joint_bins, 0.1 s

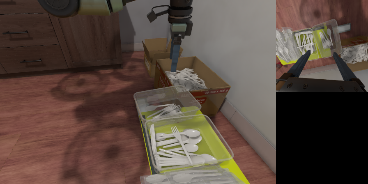R joints 81 11 -64 99 11 -101 24, 399 -145 603, 6 0 -100, 62 79 3, 80. Torso joints 477. Camera 60 -473 836, 39 67 -64, 86 -50 0

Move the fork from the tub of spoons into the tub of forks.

126 140 128 123 139 127 142 255 128
